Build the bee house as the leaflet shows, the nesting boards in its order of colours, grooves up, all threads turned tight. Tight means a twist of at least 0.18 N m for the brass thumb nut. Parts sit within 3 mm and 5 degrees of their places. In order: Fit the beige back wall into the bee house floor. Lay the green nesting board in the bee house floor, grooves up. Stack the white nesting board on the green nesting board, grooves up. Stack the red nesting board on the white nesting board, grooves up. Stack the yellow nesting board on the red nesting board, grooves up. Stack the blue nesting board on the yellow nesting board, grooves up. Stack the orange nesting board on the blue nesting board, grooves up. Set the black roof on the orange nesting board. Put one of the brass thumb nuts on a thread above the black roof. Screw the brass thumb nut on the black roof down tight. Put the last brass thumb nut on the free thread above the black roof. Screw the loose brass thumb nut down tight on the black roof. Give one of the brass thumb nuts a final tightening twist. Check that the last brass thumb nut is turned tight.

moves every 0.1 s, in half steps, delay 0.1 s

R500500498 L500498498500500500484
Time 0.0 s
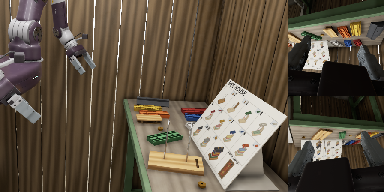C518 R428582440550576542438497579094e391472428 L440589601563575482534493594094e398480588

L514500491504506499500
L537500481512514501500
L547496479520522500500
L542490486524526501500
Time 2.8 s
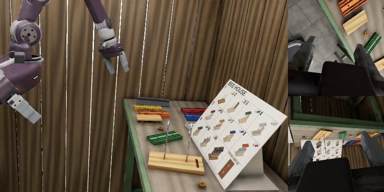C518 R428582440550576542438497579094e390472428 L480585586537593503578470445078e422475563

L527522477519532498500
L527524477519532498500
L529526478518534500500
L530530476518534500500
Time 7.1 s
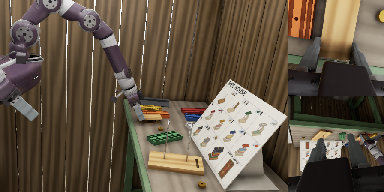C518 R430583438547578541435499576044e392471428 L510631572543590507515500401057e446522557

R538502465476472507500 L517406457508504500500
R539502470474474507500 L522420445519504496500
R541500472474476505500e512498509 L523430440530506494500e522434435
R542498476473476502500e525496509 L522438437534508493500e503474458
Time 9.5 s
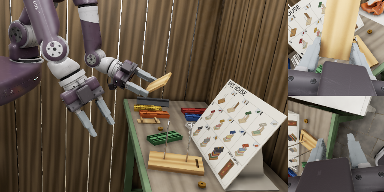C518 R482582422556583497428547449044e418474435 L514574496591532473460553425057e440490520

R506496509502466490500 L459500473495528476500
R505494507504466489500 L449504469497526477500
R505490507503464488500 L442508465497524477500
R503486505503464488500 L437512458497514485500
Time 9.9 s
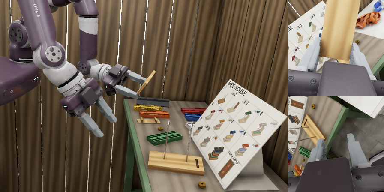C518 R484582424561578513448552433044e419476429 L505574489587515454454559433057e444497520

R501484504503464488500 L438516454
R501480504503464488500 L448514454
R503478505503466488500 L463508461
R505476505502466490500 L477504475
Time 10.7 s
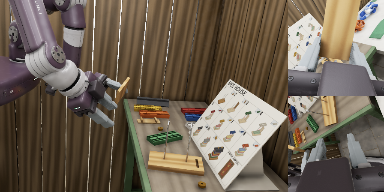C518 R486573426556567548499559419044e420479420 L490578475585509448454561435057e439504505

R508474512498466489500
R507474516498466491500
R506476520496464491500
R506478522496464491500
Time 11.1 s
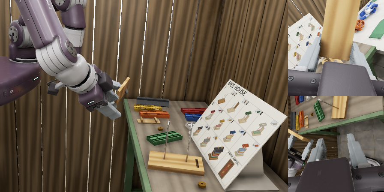C518 R488568428546564561525556421044e422481419 L490578475585509448454561435057e439504505

R505478524497464493500
R507480526497464493500
R506482528495464493500
R503482531497464493500
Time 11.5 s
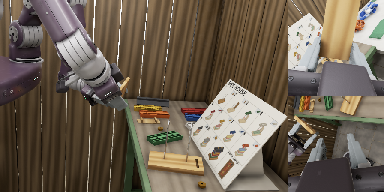C518 R490564432533564569547553429044e426483419 L490578475585509448454561435057e439504505

R503484533497464493500 L498498502
R503488535497464493500
R502490537497464493500
R500490539497464495500
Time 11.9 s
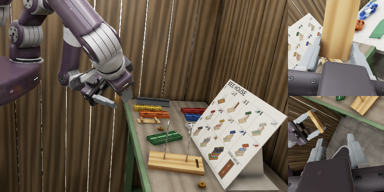C518 R491560439514565575570547446044e431486422 L490578475585509448454561435057e439504505

R499492541497464495500
R497494540499466496500
R496496536499468496500
R498496528498476498500
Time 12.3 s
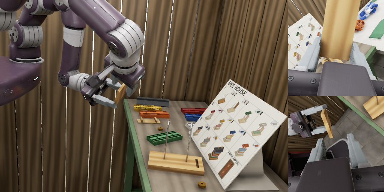C518 R492559447495566575583544466044e436490426 L490578475585509448454561435057e439504505

R498496518500484498500
R498498510
hold
hold
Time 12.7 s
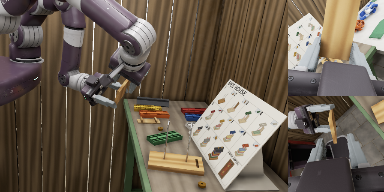C518 R492558451487567573588542478044e439493428 L490578475585509448454561435057e439504505

hold
hold
R498496502
R495496503 L497498503
R495496505
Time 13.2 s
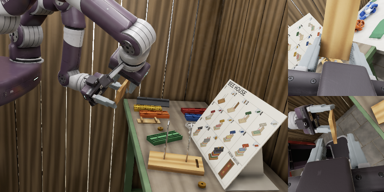C518 R492558451487566574588542478044e439493428 L490578475585509448454561435057e439504505

hold
hold
L500498502
hold
B505502500
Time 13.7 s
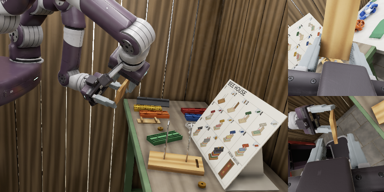C518 R491558452487566574588542477044e439492428 L490578475585509448454561435057e439504505

R498498502 B513507500
B522512500
B530516500
B538520500
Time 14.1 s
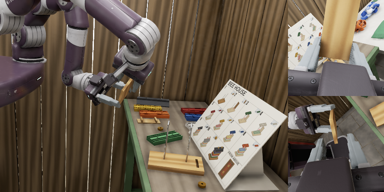C518 R496558453487566574588542477044e445493430 L494577477585509448454561435057e445504508

B545523500
B551526500
B555528500
B558530500
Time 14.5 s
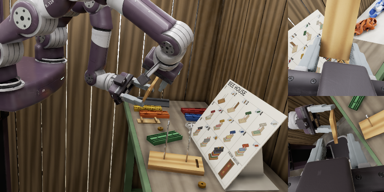C518 R517558462487566574588542477044e465493438 L515577485585509448454561435057e465504516

B559531500
B559531500
B557530500
B554528500
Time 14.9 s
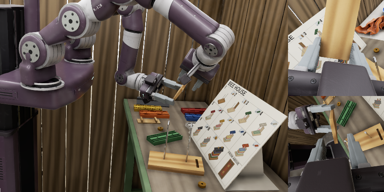C518 R544558473487566574588542477044e492492449 L543578496585509448454561435057e492504527

B550526500
B545523500
B538519500
B530515500
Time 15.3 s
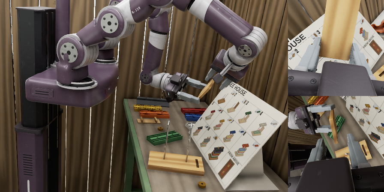C518 R567558483487566574588542477044e515492459 L566578506585509448454561435057e515504536

B521511500
B512507500
hold
hold
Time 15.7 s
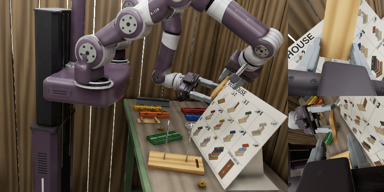C518 R578558487487566574588543477044e525492463 L576578510585509448454561435057e525503540

L496498499
hold
hold
hold
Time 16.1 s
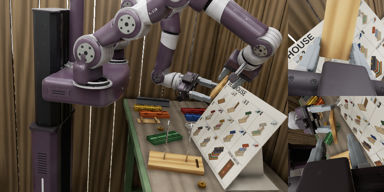C518 R577558487487566574588542477044e525492463 L575577510585509448454561435057e525504540

hold
hold
R489516522
R485534540502498502500
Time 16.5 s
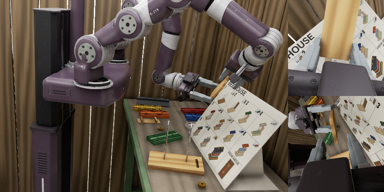C518 R577558487487566574588542477044e525492463 L576578510585509448454561435057e525504541

R487534542
R490526535
R494514519
hold
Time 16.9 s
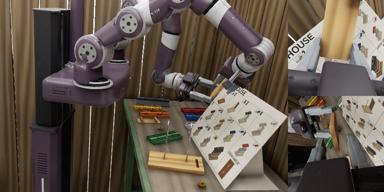C518 R575565495485566574587544479044e526493467 L576578510585509448454561435057e525504541

hold
hold
R498496502498500500460
R498496500496500499460
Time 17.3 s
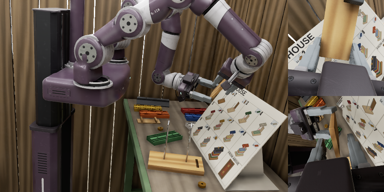C518 R575566495486566574587544478044e526493467 L576578510585509448454561435057e525504540

R498496500496500499464
hold
hold
hold
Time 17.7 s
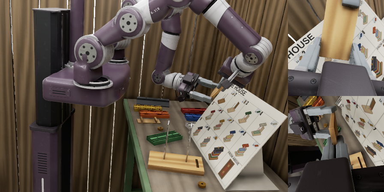C518 R575566495486567573587543478007e526492467 L576578510585509448454561435057e525504540

hold
L498498502500500500537
hold
hold
hold
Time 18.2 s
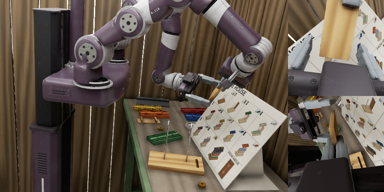C518 R575566495486567573588543478007e526492467 L576578510585509448454561435094e525504540

L480502518
L445506547
L431504563499500504500
L442496561495498513500
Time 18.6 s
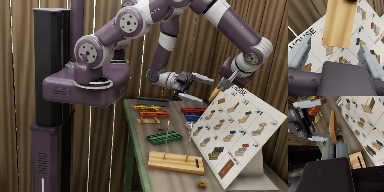C518 R575566495486567573588543478007e526492467 L568579516585510448454560435094e525505541

R497498503 L464492545495498515500
L485494521
hold
R491500486497498495500 L499494506497498505500
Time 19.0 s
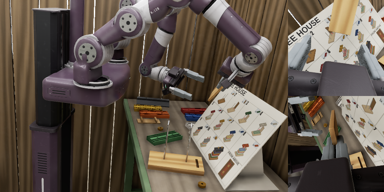C518 R575566495486567573588543478007e526492467 L562578524584515449450555434094e525502546

R474502449489498483500 L497486522494496519500
R458504419484498472500 L494480536491492531500
R453508414478496469500 L491478543490488535500e458420554
R454512421475494472500 L493480543492486535500e441422557
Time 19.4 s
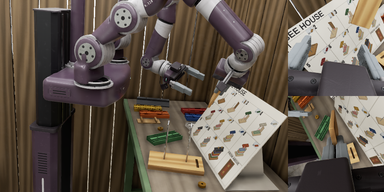C518 R569567483496574567593527476007e520486464 L562575529583527451445543429094e522494552

R456514427473494474500e473480494 L497484544495484534500e427430556
R460516430471496473500e452464494 L498488547497482534500e422440551
R461518432471496473500e454466496 L494492546499480535500e423448543
R460520436470496477500e458472497 L490494547499480533500e425458537
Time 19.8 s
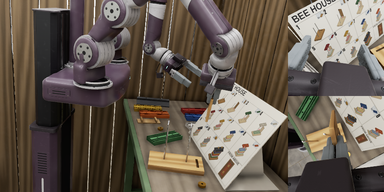C518 R560571467511585551597502476007e509478461 L561572539579546460445525420094e508479564

R464524439468496479500e461478500 L490498547501480533500e436468531
R467528442466496478500e467482503 L490502549503478533500
R471534445465498480500e474488498 L487506550503478533500
R472542447465498484500e486494497 L483510550503480533500
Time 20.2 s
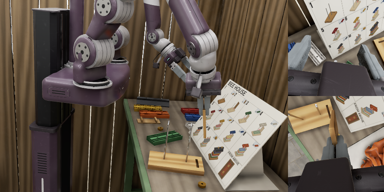C518 R553577454524592531596481481007e500474460 L559572549571565472454513412094e494471571

R474554451464498488500e503504495 L480516553503482533500
R476564458462500494500e518514492 L477520559503482533500
R486572468463504502500e538526496 L474528566503480533500e501496515
R496566481466508507500e546532504 L472530566502482529500e507502514
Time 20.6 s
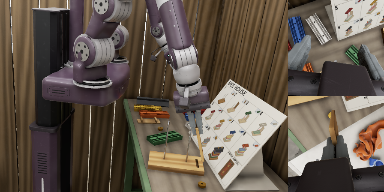C518 R548590444531595507595470488007e501475458 L554576561556581482465504407094e491467574

R504538491476508507500 L479524551502488519500e510502512
R511512494483508504500 L483520539502494511500e510504510
R513504497487508505500 L482518535501496506500
R509506498489508506500 L481518533501496504500
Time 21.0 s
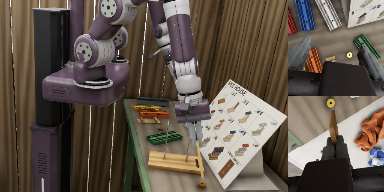C518 R550598441526596489595472488007e509479460 L549582572546588487472500404094e493468577

R513502497488510508500 L484514529501496504500
R519496506489512512500e517508524 L487512524e500508510
R521492517493512515500e509512533 L490510520e488514508
R515490534498512520500e511512535 L488508518
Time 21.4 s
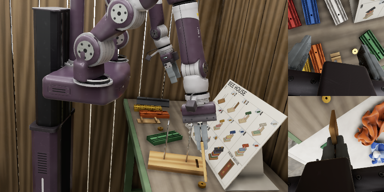C518 R553600440519596479596477483007e515481462 L546586578544589488474500404094e495469580

R517490555507508524500 L493502513
R517504571516504528500
R516512579525498528500
R514514579529492525500
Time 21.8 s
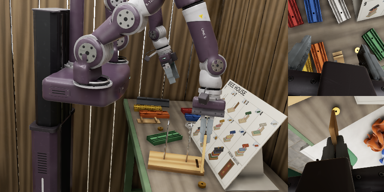C518 R557599453499599484597497478007e519484470 L545586580544589488474500404094e495470581

R510514570529490518500
R507512561526490514500 L496498499
R506510548523490509500
R504508538519492508500
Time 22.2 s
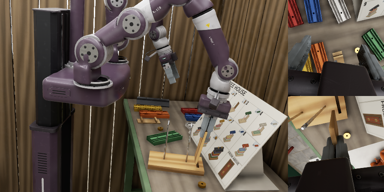C518 R560602468485599503598515486007e526490473 L545586579544589488474500403094e495470581

R501504523511496504500
R501502513506498501500
R499500506504498501500
hold
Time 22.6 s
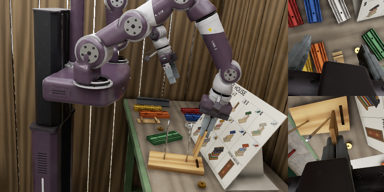C518 R561603472482598510598519491007e528493473 L545586579544589488474500403094e495470581

R498498498
hold
hold
hold
hold
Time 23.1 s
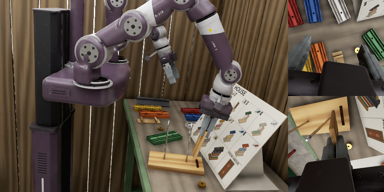C518 R561603472482598511598519492007e528494473 L545586579544589488474500403094e495470581

R498498498
hold
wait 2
R511508504500502500500
R525516509500504498500
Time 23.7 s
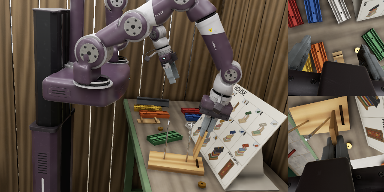C518 R561603472482598511598519492007e528494473 L545586579544589488474500403094e495470581

R517512508
hold
R498498500500500500500 L496498499
hold
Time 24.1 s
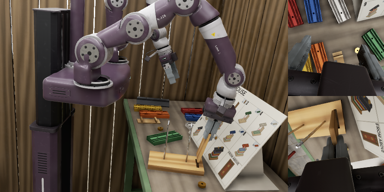C518 R565606473483598511598518490007e531497473 L546586579544589488474500403094e495470581

hold
R500508500502500498500
R500516498
R500516498
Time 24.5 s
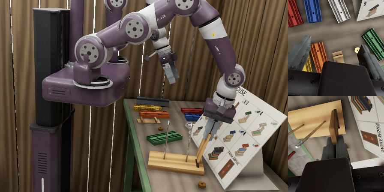C518 R565606473483598511598519490007e531497473 L545586579544589488474500403094e495470581

R498512500
R498508500
R498504500
R500502500
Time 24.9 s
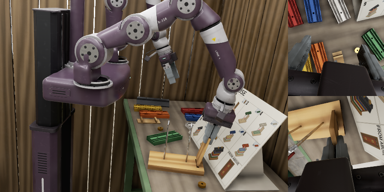C518 R565610473483598512598518490007e532499472 L545586579544589488474500403094e494470581

hold
R498498502501500496500
R494496501500500490500
R488496499499500485500
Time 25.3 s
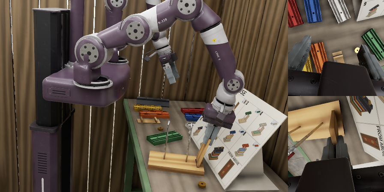C518 R565610473483598512598518490007e532500472 L545586579544589488474500403094e495470581

R484496499497502483500
R484498499499500484500
R484500499499500485500
R488500499496500489500
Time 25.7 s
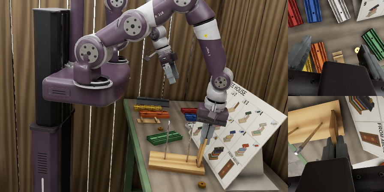C518 R563610473496599511599505490007e529494472 L545586579544589488474500403094e495470581

R491498502493500494500
R493500505492500498500
R497502505492500500500
R498504508492500500500
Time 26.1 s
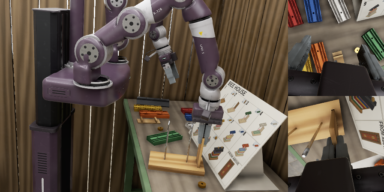C518 R561610473502600507599499489007e527492474 L545586579544589488474500403094e495470581

R498502508494500501500
hold
R498498502498500500500
hold
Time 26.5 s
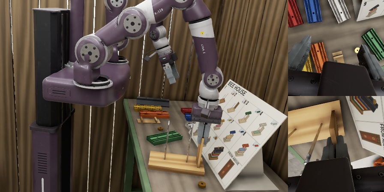C518 R561611474501600502599499489007e528492476 L545586579544589488474500403094e495470581

hold
R498502500
R498506502
R498508502
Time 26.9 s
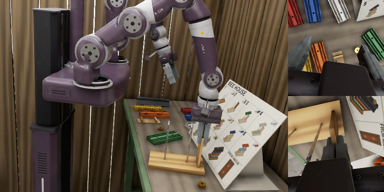C518 R561611474501600502599499490007e528493477 L545586579544589488474500403094e495470581

R498506500
R498502500
hold
hold
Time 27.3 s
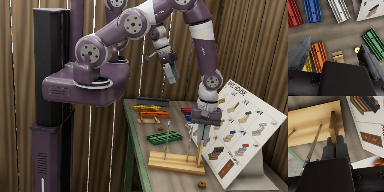C518 R561613474501600502599499489007e529494477 L545586579544589488474500403094e495470581

R498498502500500500523
hold
R498498500
hold
R498472500
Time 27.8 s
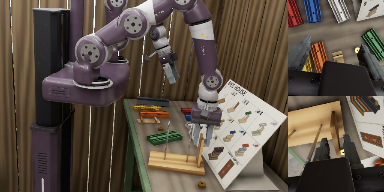C518 R561613475501600502599499490030e529494477 L545586579544589488474500403094e495470581

R498428500
R494400509500502500500
R489394522498506498500
R486414536499514494500
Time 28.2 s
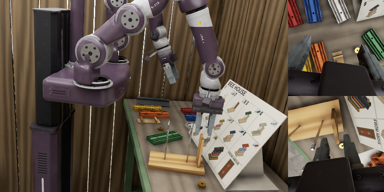C518 R561600475502600502599499489030e521485478 L545586579544589488474500403094e495470581

R484448546499526487500
R483478550497534485500
R483496550499536487500
R481510549500536490500
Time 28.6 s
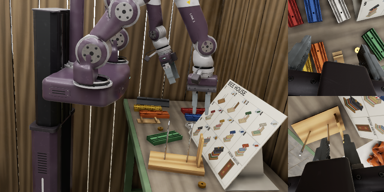C518 R557588484510599498595490472030e510475484 L545586579544589488474500403094e495470581

R481522549502536490500
R483532550506536491500
R483538550511536494500
R486544548517534496500
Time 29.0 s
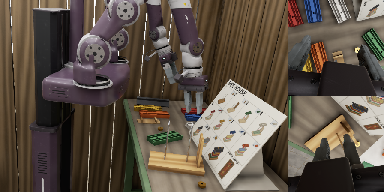C518 R554592495517598496583483447030e510476491 L545586579544589488474500403094e495470581

R488548548522532492500
R490550549524528491500
R488554548527526489500
R489556553529524490500
